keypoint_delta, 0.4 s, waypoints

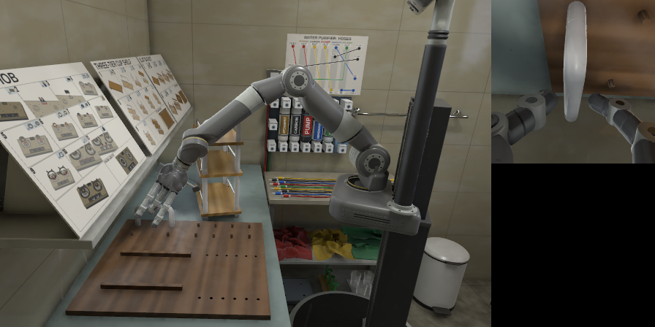R -309 547 1069, -54 84 0, 0 0 -100, 34, tips 0 -30 176, 30 124 157, 0 28 178, -30 124 157. Camera 647, 1 33 94, 100 -3 0

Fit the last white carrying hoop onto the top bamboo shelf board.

R500500500501500483501500518t500508500i500501499m500490500r500500501
